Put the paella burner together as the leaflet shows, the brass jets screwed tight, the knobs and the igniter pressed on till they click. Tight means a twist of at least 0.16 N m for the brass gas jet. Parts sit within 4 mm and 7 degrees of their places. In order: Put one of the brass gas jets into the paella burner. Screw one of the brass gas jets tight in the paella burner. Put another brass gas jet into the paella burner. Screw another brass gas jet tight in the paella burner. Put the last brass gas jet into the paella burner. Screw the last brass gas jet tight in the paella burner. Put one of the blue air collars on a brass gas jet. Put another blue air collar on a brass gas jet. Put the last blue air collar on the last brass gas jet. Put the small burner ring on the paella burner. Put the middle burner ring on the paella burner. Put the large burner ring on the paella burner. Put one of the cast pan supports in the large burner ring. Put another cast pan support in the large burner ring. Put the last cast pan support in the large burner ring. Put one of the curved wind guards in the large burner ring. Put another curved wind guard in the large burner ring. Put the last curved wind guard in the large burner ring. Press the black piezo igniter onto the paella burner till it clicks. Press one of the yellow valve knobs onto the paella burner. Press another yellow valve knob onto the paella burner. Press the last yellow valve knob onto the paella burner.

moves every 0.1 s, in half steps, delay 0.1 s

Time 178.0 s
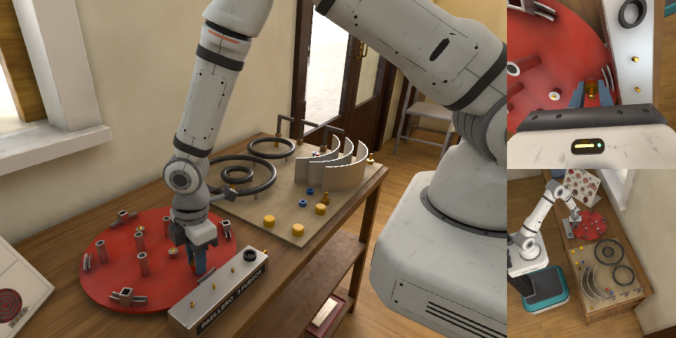C528 R468626378500600499555500417024e509484374

R499500503500546500500
hold
hold
hold
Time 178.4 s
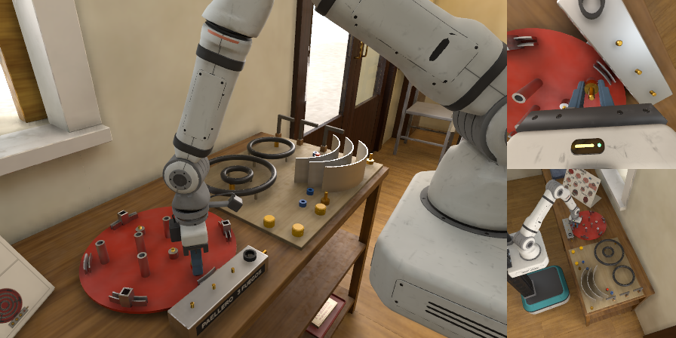C528 R468626378500600499524499403025e509484374

R500500500500500500500
hold
hold
hold
R500500500500500500516
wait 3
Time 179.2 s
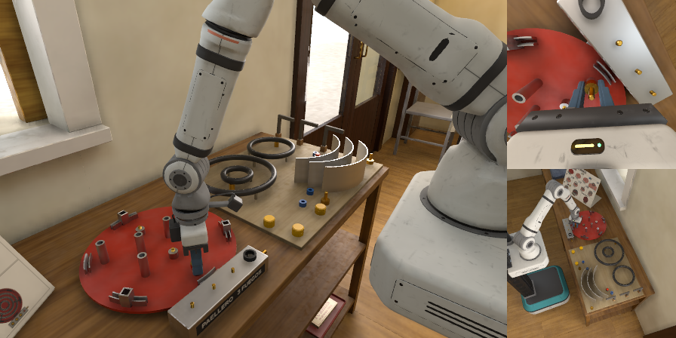C528 R468626378500600499525499403029e509484374

hold
hold
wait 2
R498474501500504500500
R499450503
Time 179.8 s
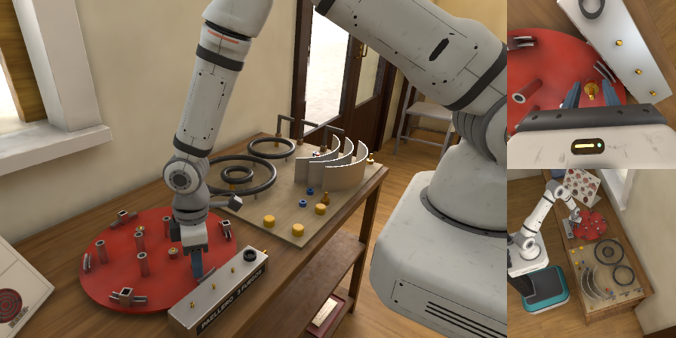C528 R468626378500600499525499403040e509484374

R502434504501498502500
R510440506500490500500
R519460517500476500500
R535482530500458500500
